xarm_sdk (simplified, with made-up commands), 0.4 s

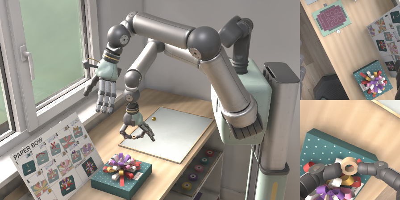R 478 -185 151, -2 -1 -100, -100 -6 2, 18, tips 0 -19 129, 23 90 138, 0 16 130, -23 90 138. L 589 198 550, 37 22 -90, 52 -85 0, 126, tips 0 76 145, 23 -74 147, 0 -74 147, -23 -74 147. Base. Camera 396 1424 1167, 0 -89 -45, -100 0 -1
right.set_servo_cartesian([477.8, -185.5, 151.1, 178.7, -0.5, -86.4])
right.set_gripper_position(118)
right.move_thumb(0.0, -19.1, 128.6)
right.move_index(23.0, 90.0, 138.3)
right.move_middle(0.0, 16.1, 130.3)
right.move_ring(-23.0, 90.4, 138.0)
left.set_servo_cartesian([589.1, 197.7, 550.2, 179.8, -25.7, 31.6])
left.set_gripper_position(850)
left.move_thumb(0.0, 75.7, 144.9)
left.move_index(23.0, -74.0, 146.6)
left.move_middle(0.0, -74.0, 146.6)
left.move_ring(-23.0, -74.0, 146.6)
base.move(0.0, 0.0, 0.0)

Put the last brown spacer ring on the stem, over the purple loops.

right.set_servo_cartesian([476.4, -172.2, 147.3, 178.8, -0.2, -86.4])
right.set_gripper_position(20)
right.move_thumb(0.0, -17.1, 128.0)
right.move_index(23.0, 89.4, 139.1)
right.move_middle(0.0, 12.1, 128.6)
right.move_ring(-23.0, 90.4, 137.9)
left.set_servo_cartesian([588.9, 197.0, 550.5, 179.9, -25.6, 31.6])
